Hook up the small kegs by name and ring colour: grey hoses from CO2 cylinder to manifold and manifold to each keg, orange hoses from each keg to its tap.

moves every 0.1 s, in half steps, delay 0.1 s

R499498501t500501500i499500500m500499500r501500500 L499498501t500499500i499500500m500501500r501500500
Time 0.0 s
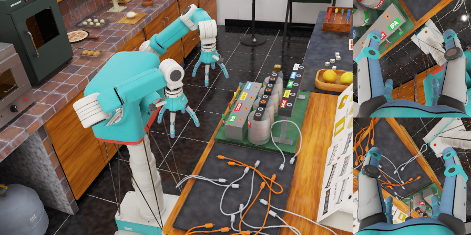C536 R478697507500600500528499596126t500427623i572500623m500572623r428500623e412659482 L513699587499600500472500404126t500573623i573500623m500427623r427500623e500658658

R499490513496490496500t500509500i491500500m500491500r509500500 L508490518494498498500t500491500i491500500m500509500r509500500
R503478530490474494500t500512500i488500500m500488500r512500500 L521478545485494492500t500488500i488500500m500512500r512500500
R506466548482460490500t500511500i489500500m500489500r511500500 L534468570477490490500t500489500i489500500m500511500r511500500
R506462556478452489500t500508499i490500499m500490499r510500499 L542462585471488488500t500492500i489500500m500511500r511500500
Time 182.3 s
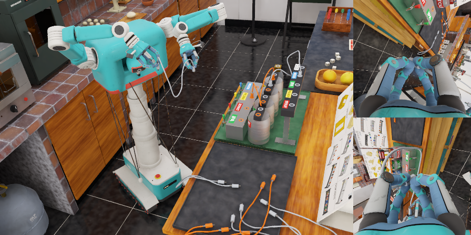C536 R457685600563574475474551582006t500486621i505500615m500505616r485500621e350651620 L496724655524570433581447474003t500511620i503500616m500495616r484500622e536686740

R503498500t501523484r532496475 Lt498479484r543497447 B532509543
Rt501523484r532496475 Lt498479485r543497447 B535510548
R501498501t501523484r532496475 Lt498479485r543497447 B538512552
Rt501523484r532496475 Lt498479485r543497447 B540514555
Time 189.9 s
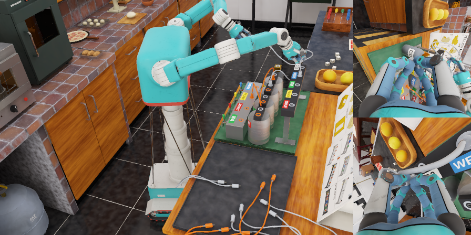C536 R629721647560576525423548541005t500486621i504500616m500505616r485500621e534677599 L574724708566570472574447542005t500513621i503500616m500494616r485500621e537687795

Lt497478484r542496449
Lt497478484r542496449
Lt497478484r542495449
Lt497478484r542495449
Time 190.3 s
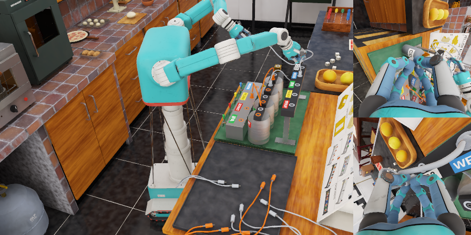C536 R629721647560576525423548541005t500486621i504500616m500505616r485500621e534677599 L574724708566570472574447542005t500513621i503500616m500494616r485500621e537687795

R497496500 Lt497478484r542495449
Lt497478484r542495449
R500502497 Lt497478484r542495449
R503512487 Lt497478484r542495449
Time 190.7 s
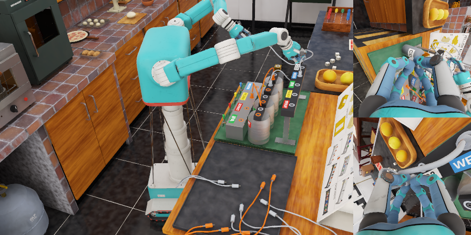C536 R629721647560576525423548541005t500486621i504500616m500505616r485500621e534677599 L574724708566570472574447542005t500513621i503500616m500494616r485500621e537687795

R505520483 Lt497478484r542495449
R502516489 Lt497478484r542495449
R500510497 Lt497478484r542495449
R497508500e500498503 Lt497478484r542495449
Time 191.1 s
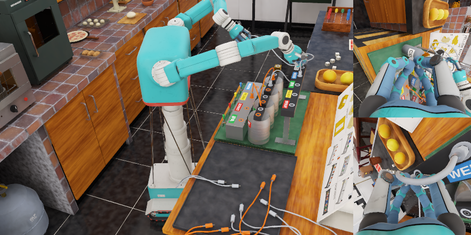C536 R630725644560576525423548541005t500486621i504500616m500505616r485500621e534679597 L574724708566570472574447542005t500513621i503500616m500494616r485500621e537687795

R497510500 Lt497478484r542495449
R497510500 Lt497478484r542495449
R499514499t500525481i477500481m500477480r535500470 Lt497478484r542495449
R499518499t500528478i474500476m500473475r538500465 Lt497478484r542495449
